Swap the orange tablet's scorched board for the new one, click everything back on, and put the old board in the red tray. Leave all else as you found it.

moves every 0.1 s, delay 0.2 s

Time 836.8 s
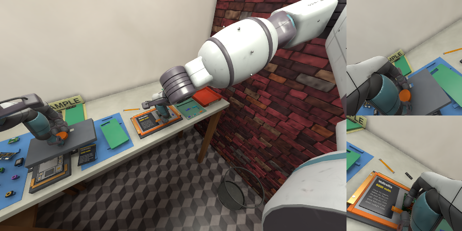C545 R491602350500600500459500591004t524541634i526575636m509555593e612507343 L413582308501600502552501415028t521465654i534418654m508418654e348543198

R541497522
R544500524500499500500e555534468
R545501524e551541466
R543502524
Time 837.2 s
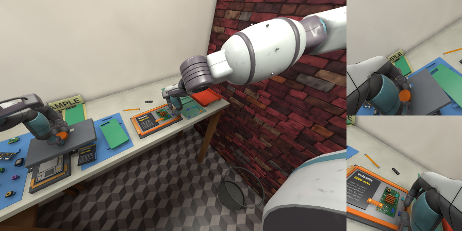C545 R507600359500600500459500591004t524541634i526575636m509555593e634518331 L413582308501600503552501415028t521465654i534418654m508418654e348543198

R540505522
R535508519
R528510515
R520509511
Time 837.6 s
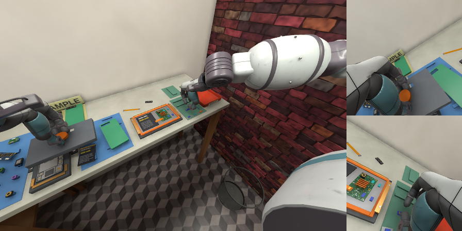C545 R523601368500600500459500591004t524541634i526575636m509555593e648531320 L413582308501600503552501415028t521465654i534418654m508418654e348543198

R512507507
R506505503
hold
hold
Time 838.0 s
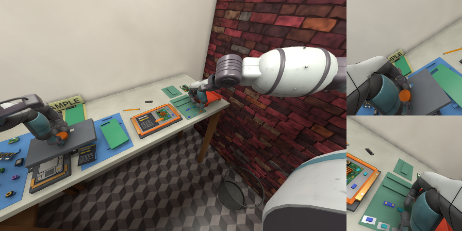C545 R533605373500600500459500591004t524541634i526575636m509555593e654541312 L413582308501600502552501415028t521465654i534418654m508418654e348543198

hold
R499501502
R498503504
R498506505500501500500
R498508506500502500500
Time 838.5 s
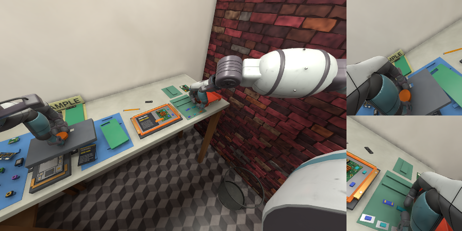C545 R533605373500600500459500591004t524541634i526575636m509555593e654540313 L413582308501600502552501415028t521465654i534418654m508418654e348543198

R498509505
R499508503
R499506501
R500504500
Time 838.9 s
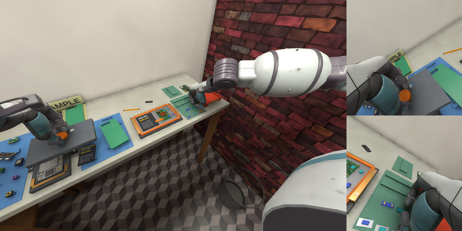C545 R532609376500600500460500592004t524541634i526575636m509555593e652538315 L413582308501600502552501415028t521465654i534418654m508418654e348543198

hold
hold
Rt499502500i500498500
Rt500505500i501495500
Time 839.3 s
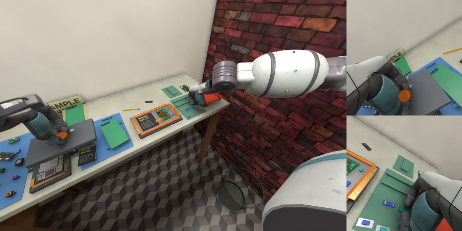C545 R532610376500600500460500592004t524541634i527575635m509555593e652538315 L413582308501600502552501415028t521465654i534418654m508418654e348543198

hold
Rt500504500i500495500 Lt499490498
Rt500504499i500495500
Rt500499499
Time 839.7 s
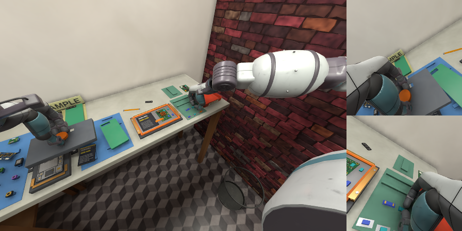C545 R532610376500600500460500592000t524545634i527571635m509555593e652538315 L413582308501600502552501415028t521465654i534418654m508418654e348543198

Rt500501498i500499499
Rt501504498i501498498m500500497
Rt501507497i501496497m500499496
hold
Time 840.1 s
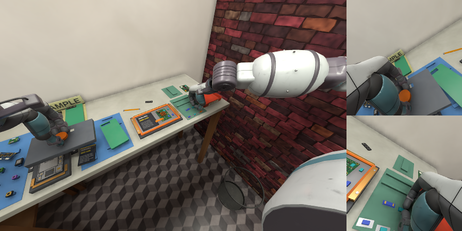C545 R532610376500600500460500592000t524544633i527569635m509555592e652538315 L413582308501600502552501415027t520466654i534418654m508417654e348543198

Rm500500496
Rm500500496
R500499500m500500496 Lt502489497
R499496500m500500496
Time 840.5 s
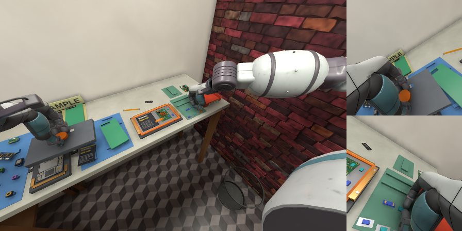C545 R532610376500600500460500592000t524545633i527569635m509554587e652538315 L413582308501600502552501415027t520466654i534418654m508417654e348543198

R498492500
R494486499m500500496
R489482497
R480482495m500501497
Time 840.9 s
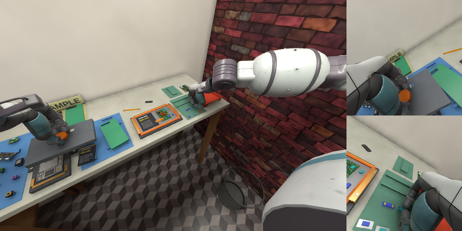C545 R531607376500600500460500592000t524545633i527569635m509554582e651537316 L413582308501600502552501415027t521465653i534418654m508417654e348543198

R471484493
R461489490500499500500e467465529
R454496488e457464534
R452501487500499500500
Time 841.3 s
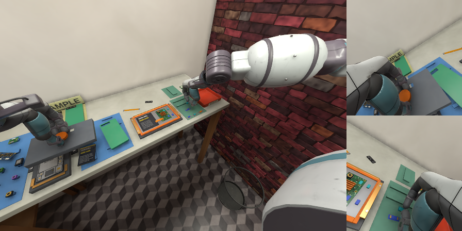C545 R519600373500600500460500592000t524545633i527569635m509555580e642525325 L413582308501600502552501415027t521465653i534418654m508417654e348543198

R454504488500498500500
R461506490
R470508492
R481508495
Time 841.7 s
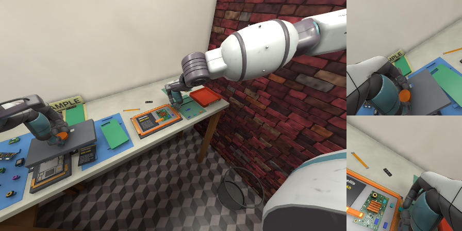C545 R502602368501600500458500591000t524545633i527569635m509555579e627514336 L413583308501600502552501415027t521465653i534418654m508417654e348543198

R490506497
R496503499
hold
hold
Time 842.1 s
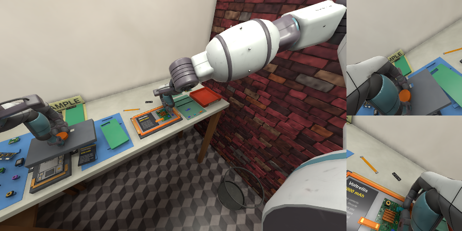C545 R494605366501600500458500591000t524545633i527569635m509555579e615509342 L413583308501600502552501415027t521465653i534418654m508417654e348543198

hold
R500501500
R500502500
R500504499
R500506499500501500500
R500505500
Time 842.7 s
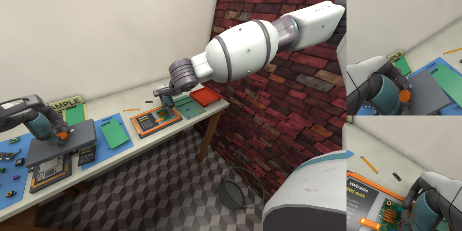C545 R494605366500600500458500591000t524545633i527569635m509555579e615510342 L413583308501600502552501415027t521465653i534418654m508417654e348543198

R500504500
R500503500
hold
hold
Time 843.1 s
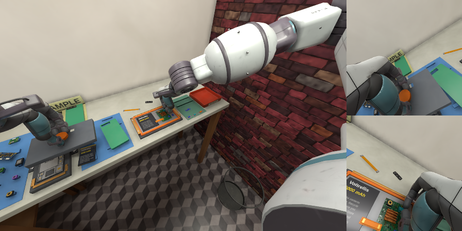C544 R494607366500600500459500591000t524546633i528569635m509555579e614510343 L413583308501600503552501415027t521465653i534418654m508417654e348543198

R500505500t501508497i501493497
R500507500t502510496i502491496
R500512500m500501499
R500516500
R500518500t501510495
R500519500
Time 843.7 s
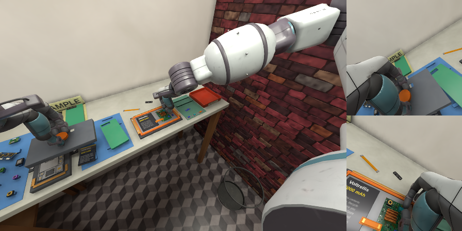C544 R494607367499600501459499591000t524545632i529569634m509556579e613511344 L413583308501600503552502415027t521465653i534418654m508417654e348543199

R500516500
R500512499
R500505499
R500499499
